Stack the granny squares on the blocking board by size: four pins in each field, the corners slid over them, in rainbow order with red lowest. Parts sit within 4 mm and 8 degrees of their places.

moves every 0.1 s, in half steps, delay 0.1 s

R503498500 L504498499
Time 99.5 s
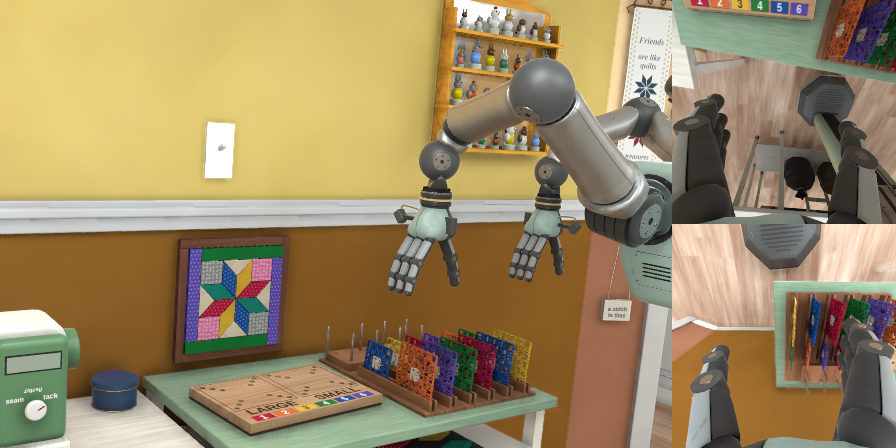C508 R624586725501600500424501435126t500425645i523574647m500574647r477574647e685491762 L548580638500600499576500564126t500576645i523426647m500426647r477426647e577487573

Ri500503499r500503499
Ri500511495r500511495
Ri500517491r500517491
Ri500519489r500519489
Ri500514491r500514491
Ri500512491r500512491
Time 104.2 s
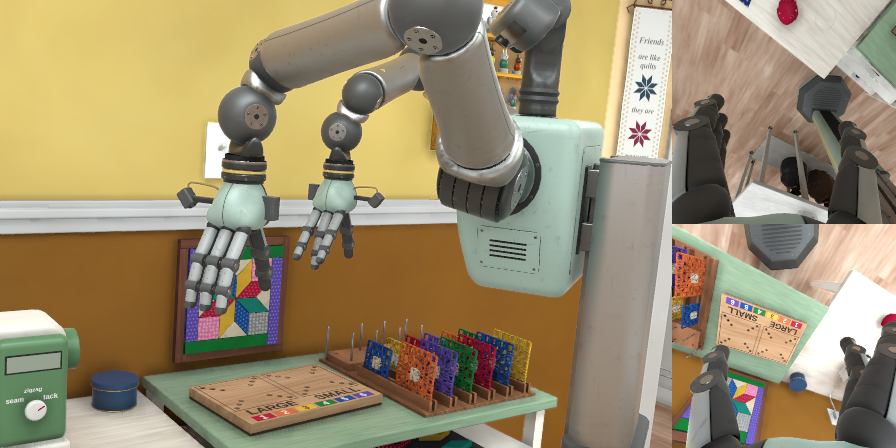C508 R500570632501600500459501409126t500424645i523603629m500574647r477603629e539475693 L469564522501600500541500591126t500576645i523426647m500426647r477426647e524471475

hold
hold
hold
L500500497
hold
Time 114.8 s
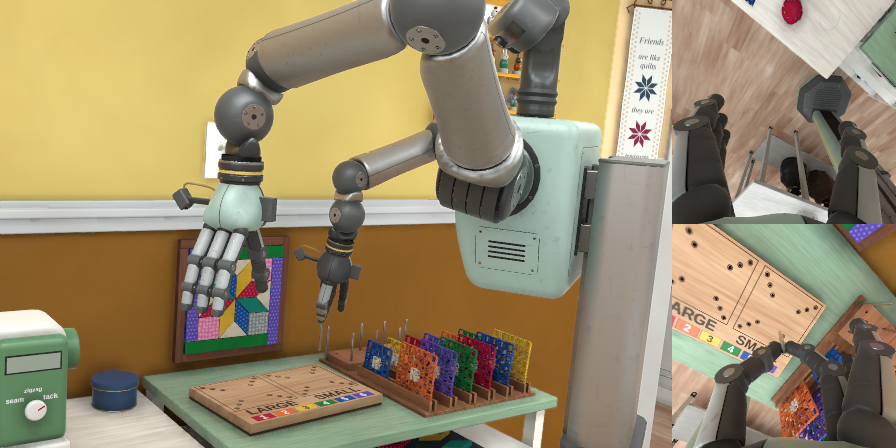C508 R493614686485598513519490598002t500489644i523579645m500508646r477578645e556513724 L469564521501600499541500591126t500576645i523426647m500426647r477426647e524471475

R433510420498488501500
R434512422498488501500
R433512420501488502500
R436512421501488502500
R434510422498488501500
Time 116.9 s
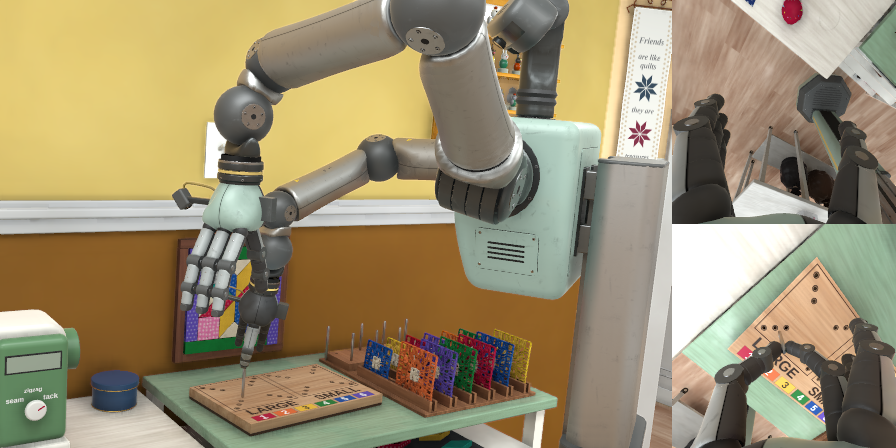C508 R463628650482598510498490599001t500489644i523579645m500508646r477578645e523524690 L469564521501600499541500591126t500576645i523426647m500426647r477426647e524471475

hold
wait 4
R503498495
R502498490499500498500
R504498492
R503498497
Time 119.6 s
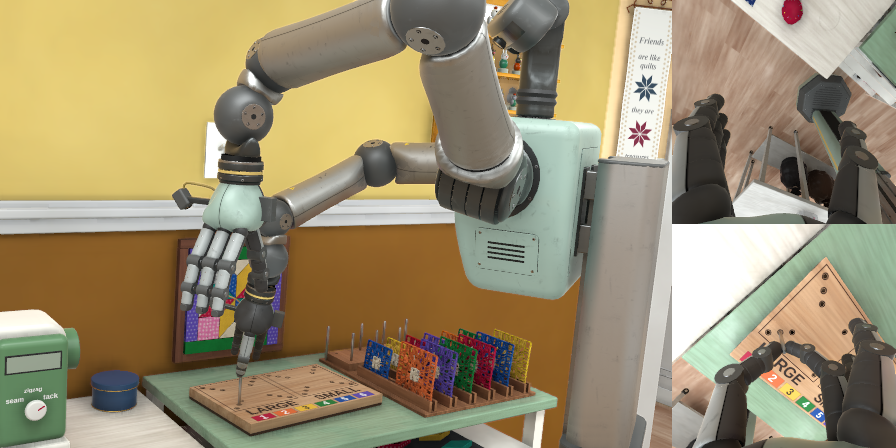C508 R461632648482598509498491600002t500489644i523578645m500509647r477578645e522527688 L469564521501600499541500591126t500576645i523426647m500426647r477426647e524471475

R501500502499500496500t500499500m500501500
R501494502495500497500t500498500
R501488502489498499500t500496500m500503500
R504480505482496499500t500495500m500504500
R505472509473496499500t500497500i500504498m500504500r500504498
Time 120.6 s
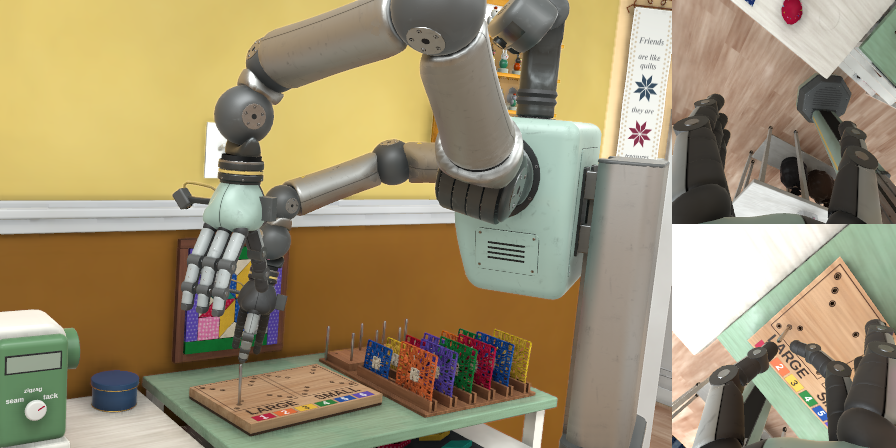C508 R462625652485596476493523597013t500484645i523596635m500514647r477595636e533527705 L469564521501600499541500591126t500576645i523426647m500426647r477426647e524471475

R503496503496500501500r500505495
R503498500497500500500r500503497
Ri500501499r500504496
Rr500502498
Ri500502498r500503498
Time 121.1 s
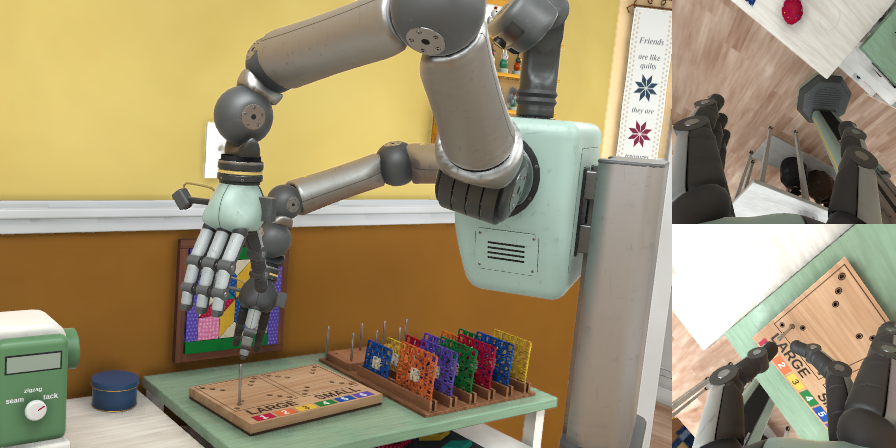C508 R461625652485595472492527596014t500484645i523601631m500515647r477598633e534527705 L469564521501600499541500591126t500576645i523426647m500426647r477426647e524471475

hold
Rr500504496
R503500503
R499504506
R493510508
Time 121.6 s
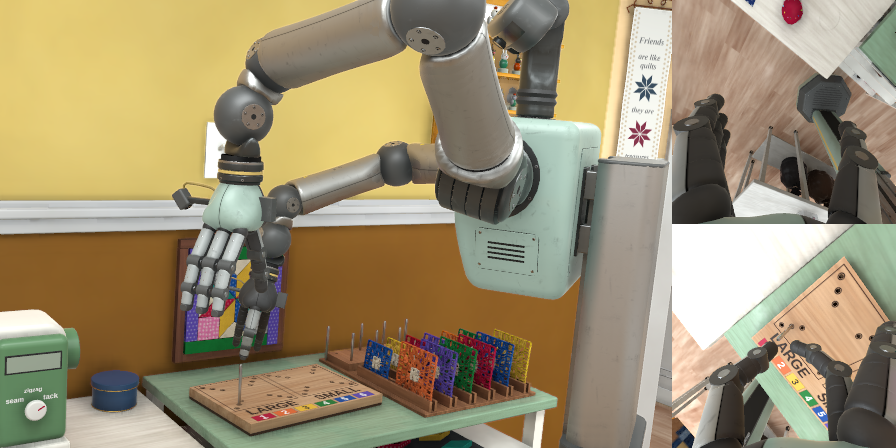C508 R461626653485595472492527596014t500484645i523601631m500515647r477602629e534528705 L469564521501600499541500591126t500576645i523426647m500426647r477426647e524471475

R495518507
R501522504
R504526505
R506532508
R509536508t500499501
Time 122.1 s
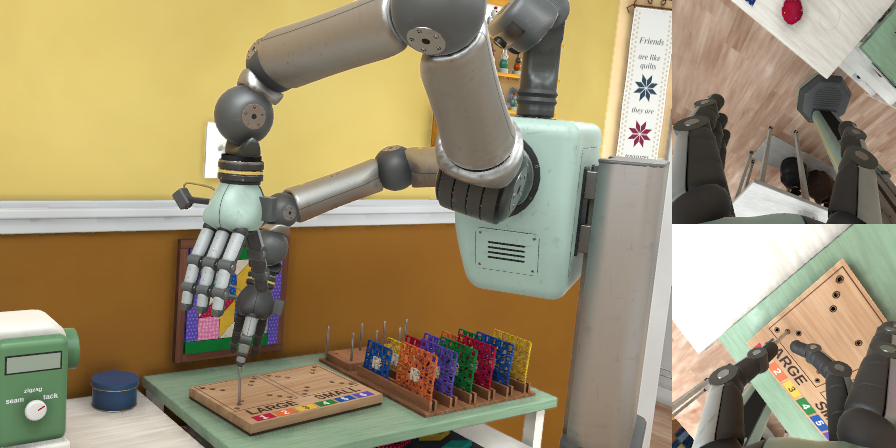C508 R460630654484595472492527596013t500484644i523601631m500515647r477602629e533531704 L470564521501600500541500591126t500576645i523426647m500426647r477426647e524471475

R506532508
R505524506
Rt500499502
hold
R507518502
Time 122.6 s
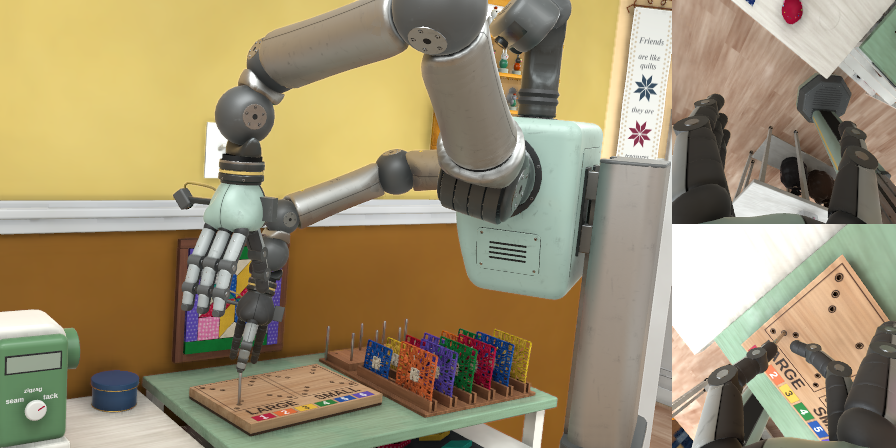C508 R460632654484594471492528596014t500483644i523601631m500515647r477602629e534532704 L470564521501600500541500591126t500576645i523426647m500426647r477426647e524471475

hold
R507510499
R507502499
R506496498
R505492496t500498502m500502500
R506484498503502500500t500496501m500503500
R507474502503504500500t500495501
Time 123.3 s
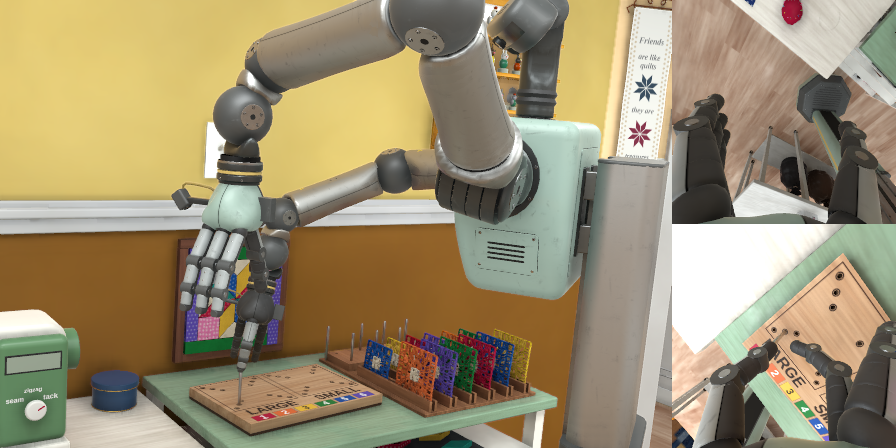C508 R461631653485595472492527596016t500483646i523601631m500515647r477602629e533531704 L469564521501600499541500591126t500576645i523426647m500426647r477426647e524471475

R514464514503506500500t500498499
R524464527504510499500
R539474548506512498500
R554488570505512496500
R561496582506514498500
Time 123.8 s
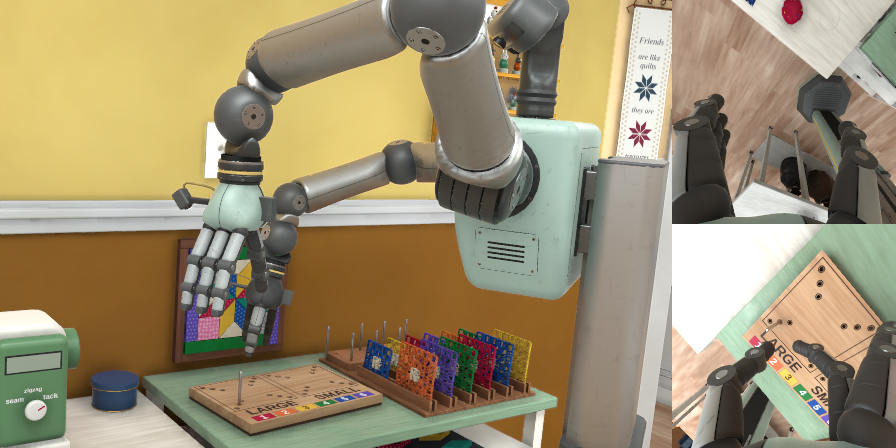C508 R467624661484596478501523597020t500480645i523601631m500518647r477602629e541526713 L469564521501600500541500591126t500576645i523426647m500426647r477426647e524471475

R565496584506514498500
R565498584506514498500
R566498585506516498500
R566500585506514498500
R566500585506514498500
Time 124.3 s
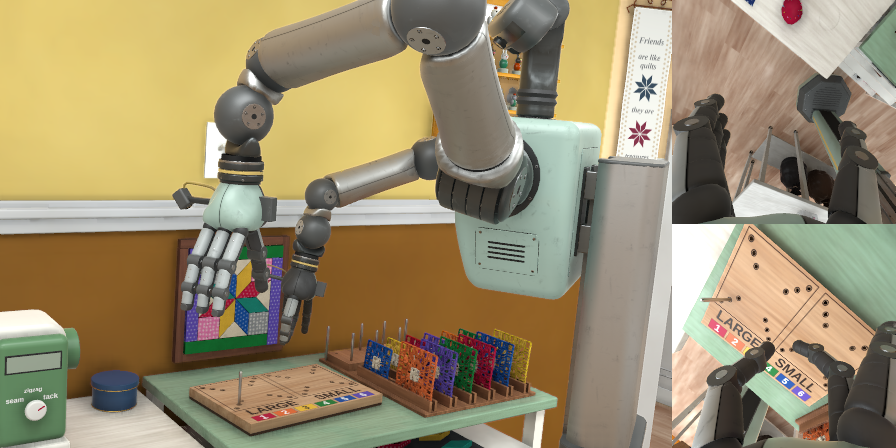C508 R484623685483597485515517597020t500480645i523601631m500518647r477602629e560524726 L469564521501600500541500591126t500576645i523426647m500426647r477426647e524471474

R566498585507514497500
R565498584507514497500
R565498584506516498500
R565500584506516498500
R568500587507514497500
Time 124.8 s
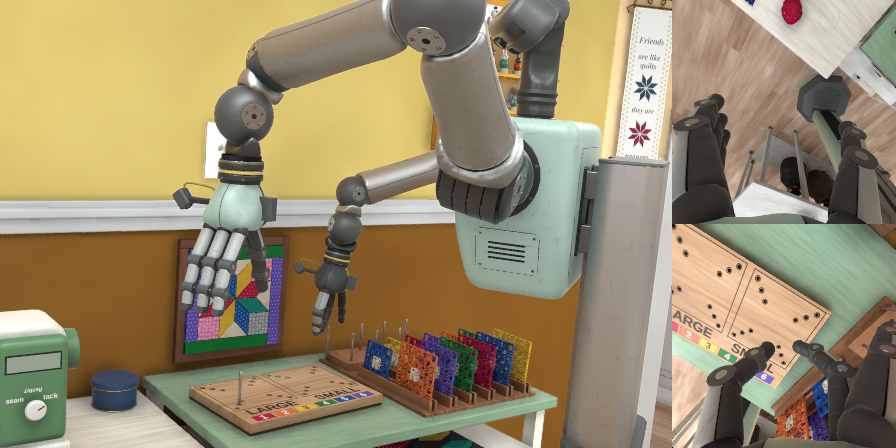C508 R501623708483598494529511595020t500480645i523601631m500518647r477602629e581522734 L469564521501600499541500591126t500576645i523426647m500426647r477426647e524471475

R564498582506514498500
R564498582506514498500
R565498584509514498500
R564498582509514498500e552492504
R564498582506516498500
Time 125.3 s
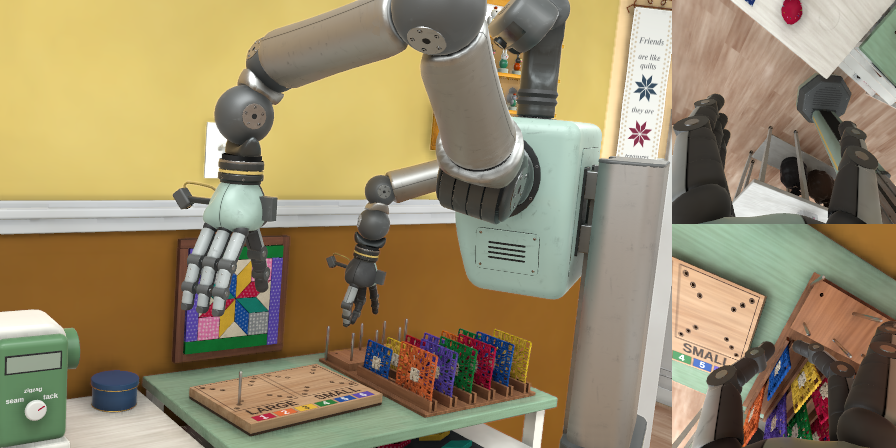C508 R519623732485599502541504591020t500480645i523601631m500518647r477602629e599521736 L470563521501600499541500591126t500576645i523426647m500426647r477426647e524471475

R564498585506516498500
R565498584506514498500
R564498582507514497500
R564498582509514498500
R565498584509516498500
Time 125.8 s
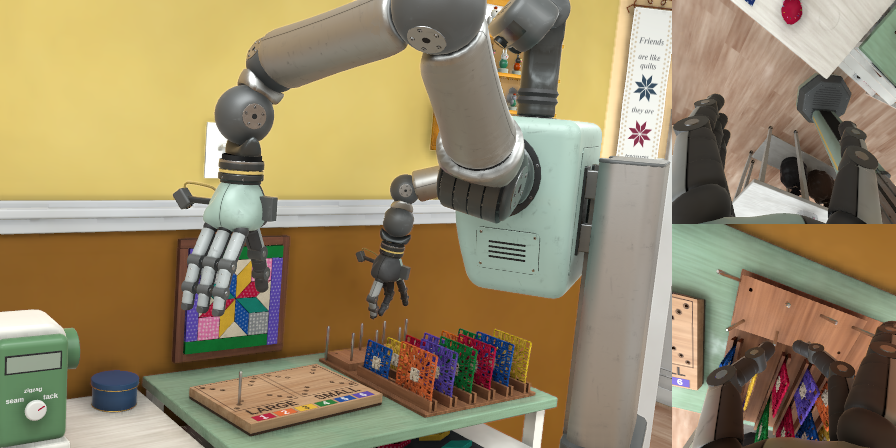C508 R536623756488599510554498584020t500480645i523601631m500518647r477602629e612522735 L470563521501600499541500591126t500576645i523426647m500426647r477426647e524471475

R564498582506516498500
R560498577506514498500
R553500568506512498500
R540510550506510498500
R528518534506508498500
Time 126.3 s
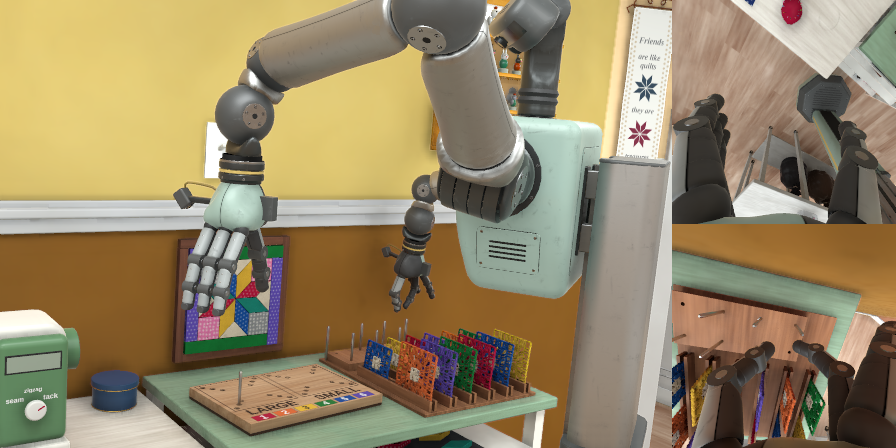C508 R551624777492598517564492576020t500480645i523601631m500518647r477602629e618522734 L470563521501600499541500591126t500576645i523426647m500426647r477426647e524471475

R514520517504506499500
R505516503503504500500
R502508499
R503502497
hold
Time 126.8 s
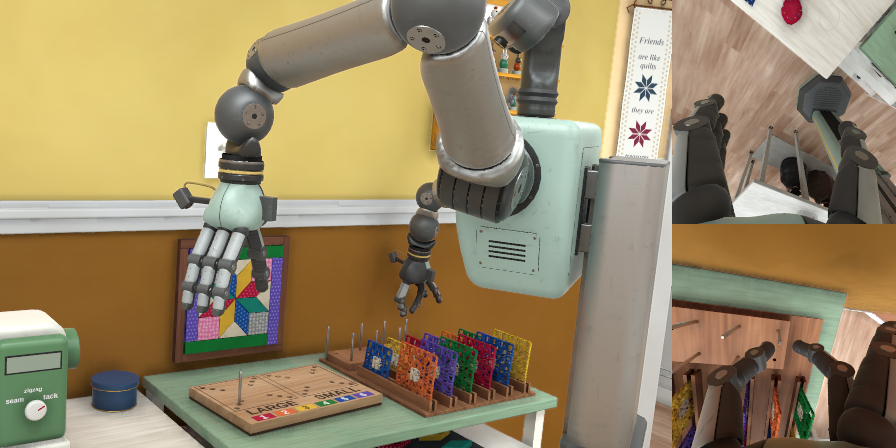C508 R554628781493598519567490573020t500480645i523601631m500518647r477602629e617523734 L470563521501600499541500591126t500576645i523426647m500426647r477426647e524471475

hold
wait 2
R500498497
R499498496
hold
hold
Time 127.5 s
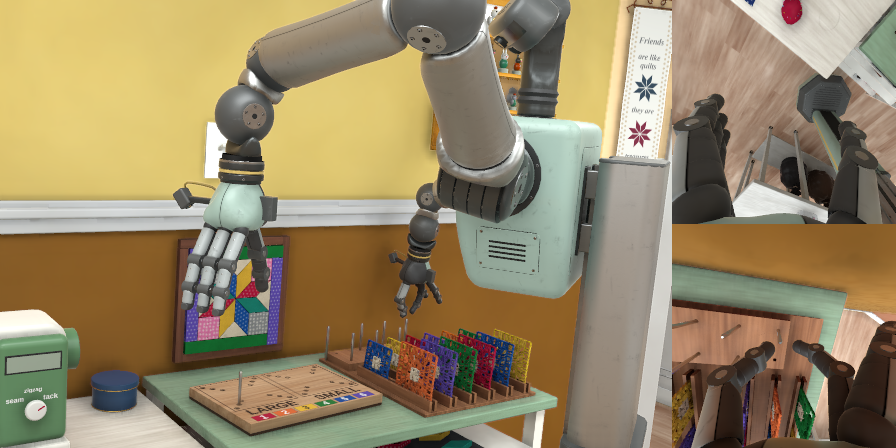C508 R554628780493598519567490573020t500480645i523601631m500518647r477602629e617523734 L470563521501600499541500591126t500576645i523426647m500426647r477426647e524471475

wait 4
R500504497t500502499i500502498m500498499
R500512497t500505498i500500499m500493497r500498502
R499522498t500502500i500502498m500498500r500501500
R497528500t500502500i500502498m500498500r500500501
R499524498t500504499i500501499m500495499r500496503e483500504
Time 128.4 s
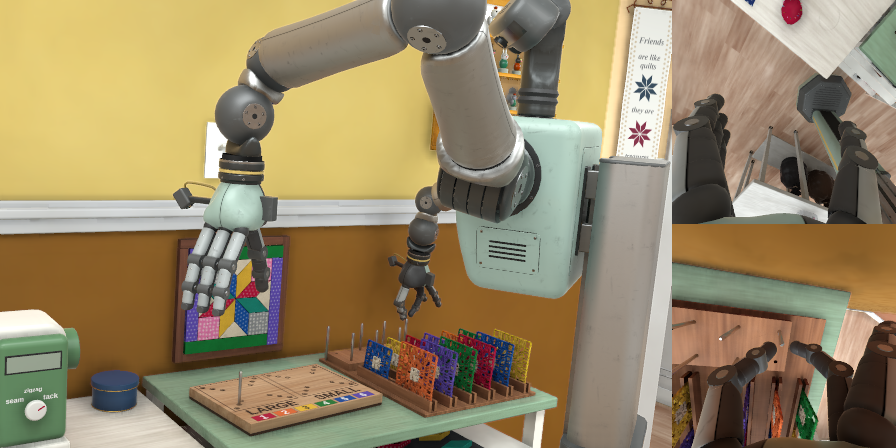C508 R553633780493598519567490573014t500483645i523599632m500514646r477603629e615525735 L470563521501600499541500591126t500576645i523426647m500426647r477426647e524471475

R502514499t500502500i500503497m500499500r500499500
R502504499t500504501m500497501r500501499
Rt500503501m500498502
Rt500504501m500497501
Rt500505500m500495500
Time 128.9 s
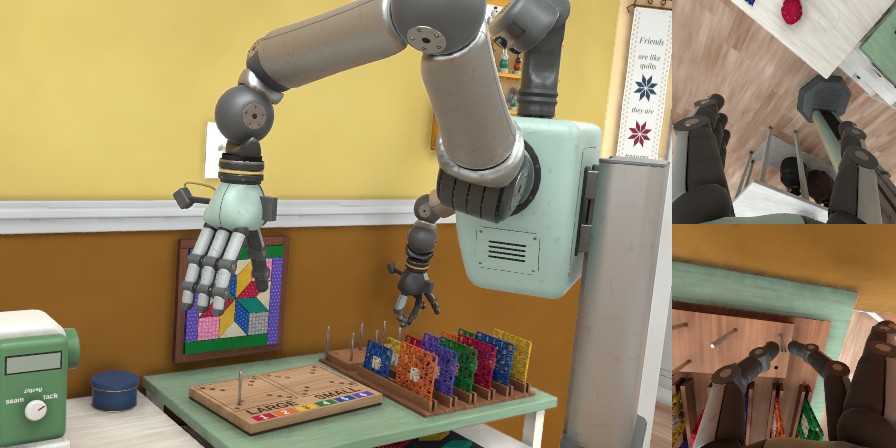C508 R553635780493598519567490573007t500486645i523598633m500511647r477602629e613524735 L470563521501600499541500591126t500576645i523426647m500426647r477426647e524471475

Rt500506500m500494500
Rt500502499m500497499
R502496499t500504498i500503497m500493496r500498502
R502488499t500507496i500499500m500487493r500494505
R502474499t500508496i500496503
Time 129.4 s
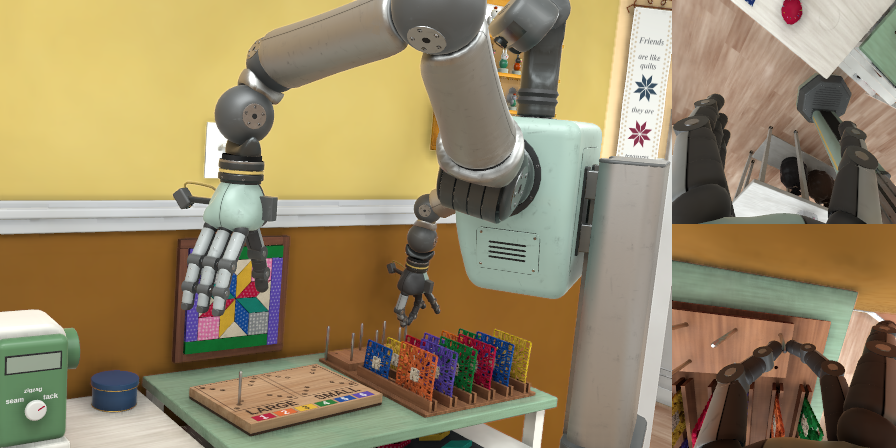C508 R553635780493598519567490573003t500489645i523598633m500509647r477602630e614524735 L470563521501600499541500591126t500576645i523426647m500426647r477426647e524471475

R503452495t500508496i500495504m500487494r500494505
R507430489500498500500i500496503r500494505
R512412483500494500500r500493505
R515402477500490500500i500498501r500493505
R510408471499488498500
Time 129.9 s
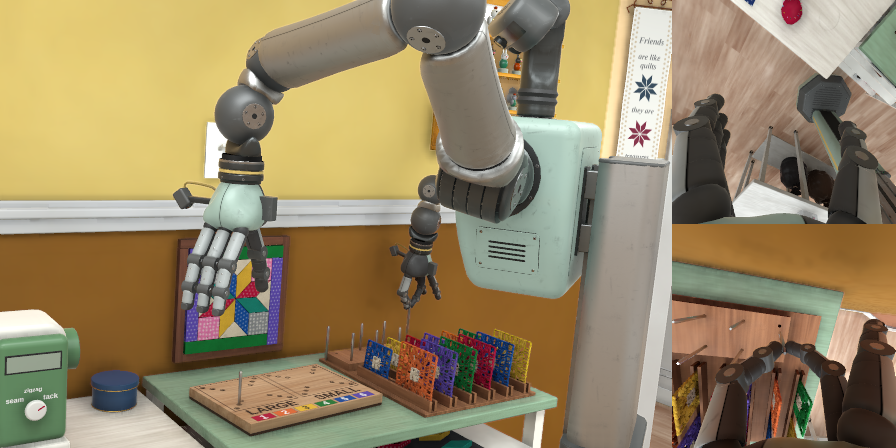C508 R555617778492598520565490575001t500490645i523590639m500508646r477592638e624521732 L470563521501600499541500591126t500576645i523426647m500426647r477426647e524471475

R498420466499488498500i500498501r500494503
R474444455500490500500i500496502
R453468442500490500500
R439492434499488498500i500495503r500494503
R428508427499488498500i500495503r500494503
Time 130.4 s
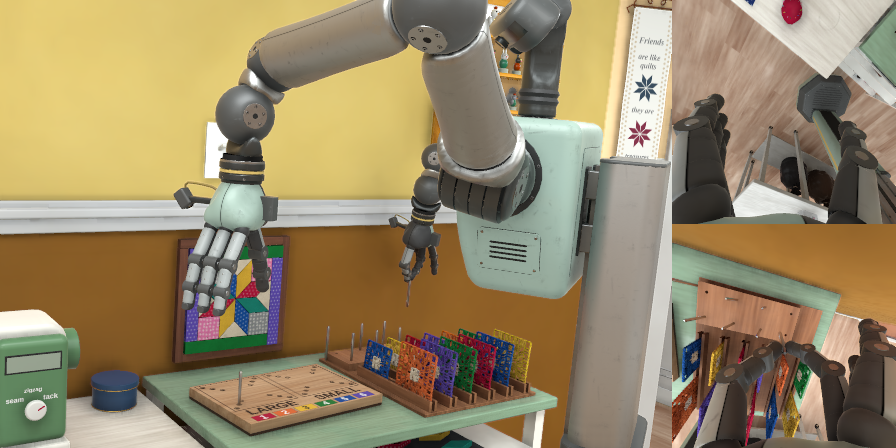C508 R549602766490598519556490582001t500490645i523586642m500508646r477585642e623520733 L470563521501600499541500591126t500576645i523426647m500426647r477426647e524471475

R424512425497490500500e439488513
R424512425498490501500i500498501r500496502e431486510
R425512427500488500500
R424512425500488500500
R423512424498488501500
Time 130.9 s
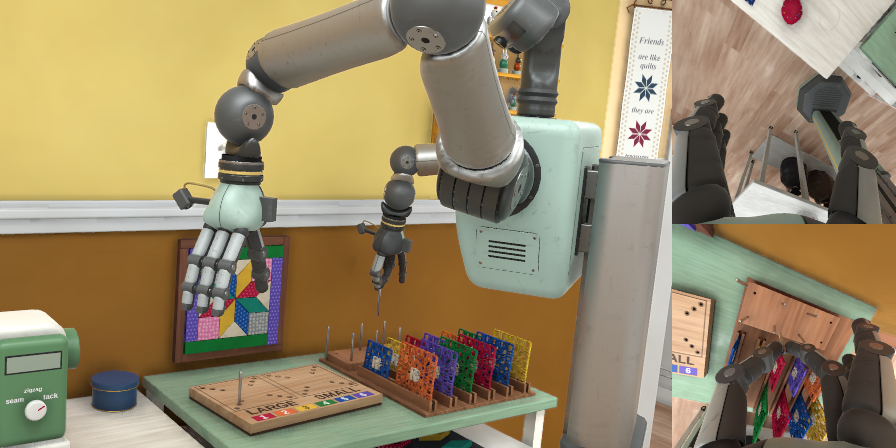C508 R528606746489598517547490588001t500490645i523582644m500508646r477578645e604517736 L470564521501600499541500591126t500576645i523426647m500426647r477426647e524471475

R424512428498490501500i500499500
R424512425500490500500
R427510428500488500500
R425510427498488501500i500497501e412496484
R424512425500490503500e410496478
